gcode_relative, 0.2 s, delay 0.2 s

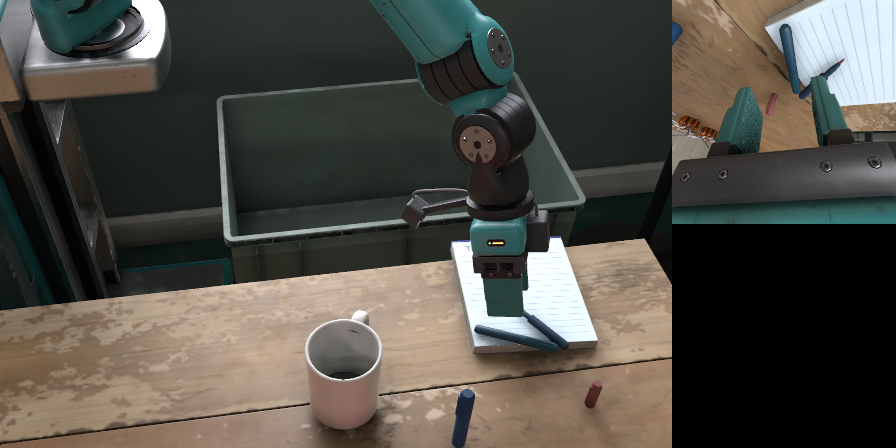R 675 -488 85, 11 -36 -93, 42 86 -28, 45. Camera 413 -1017 743, 9 71 -70, 99 -14 -1

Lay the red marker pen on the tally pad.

G91 G1 X7.6 Y11.4 Z-3.5 A3.8 B-3.7 C-10.2 S45.4
